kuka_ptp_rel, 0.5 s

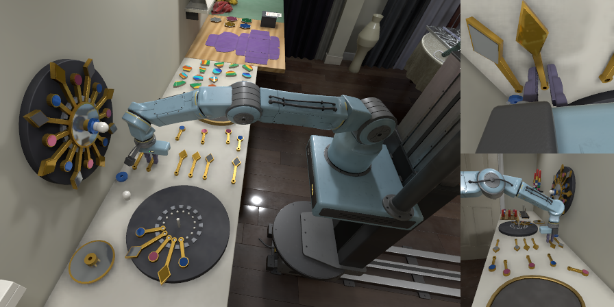R joints -14 76 -20 39 -1 79 67, 768 98 815, 0 1 -100, -100 0 0, 15. Torso joints 524. Base. Camera 435 662 1514, 5 -68 -73, -99 -14 6

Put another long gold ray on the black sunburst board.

PTP_REL {A1 -0.02, A2 0.08, A3 0.01, A4 0.00, A5 0.04, A6 -0.10, A7 0.05}
GRIP(0.0)
